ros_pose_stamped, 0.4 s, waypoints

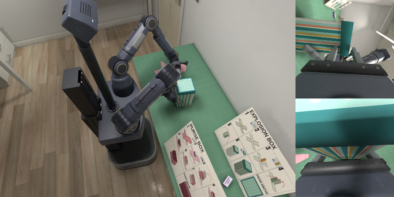R 448 25 61, 73 -1 -68, -1 -100 0, 110. L 454 87 177, -5 -100 -1, 0 -1 100, 46. Base. Camera 172 -635 1154, 4 53 -85, 98 -17 -6
right_pose: {position: {x: 0.4482, y: 0.0247, z: 0.0609}, orientation: {x: 0.918, y: -0.005, z: 0.397, w: 0.001}}
right_gripper: {position: 0.1100}
left_pose: {position: {x: 0.4545, y: 0.0873, z: 0.1770}, orientation: {x: 0.712, y: -0.016, z: -0.019, w: 0.702}}
left_gripper: {position: 0.0463}
base: {forward: 0.0000, left: 0.0000, turn_left: 0.000}

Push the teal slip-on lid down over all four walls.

right_pose: {position: {x: 0.4461, y: 0.0245, z: 0.0624}, orientation: {x: 0.917, y: -0.003, z: 0.399, w: 0.000}}
left_pose: {position: {x: 0.4544, y: 0.0981, z: 0.1792}, orientation: {x: 0.714, y: -0.017, z: -0.017, w: 0.700}}
base: {forward: 0.0004, left: 0.0003, turn_left: 0.000}
